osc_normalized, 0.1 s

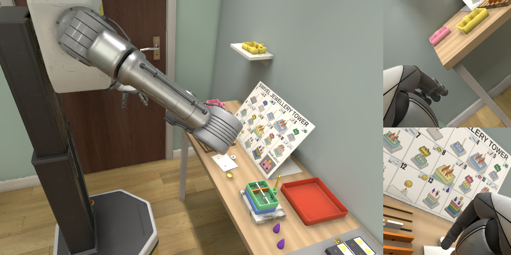R 524 -142 885, 14 -6 -99, 92 -36 15, 3, tips 16 36 134, 17 65 135, 7 47 80, -11 43 71. L 246 310 833, 13 5 -99, -99 5 -13, 104, tips 9 10 133, 25 -112 135, 7 -113 135, -11 -113 131. Base. Camera 101 -895 1550, 31 75 -58, 94 -33 6

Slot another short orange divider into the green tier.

[-0.006, 0.103, -0.014, -0.001, 0.004, 0.114, 0.94, 0.000, 0.000, 0.000, 0.000, 0.000, 0.000, 0.000, 0.000, 0.000, 0.000, 0.000, 0.000, 0.000, 0.000, 0.000, 0.000, 0.000, 0.000, -1.00, 0.000, 0.000, 0.000, 0.000, 0.000, 0.000, 0.000, 0.000, 0.000, 0.000, 0.000, 0.000, 0.000, 0.000, 0.000]
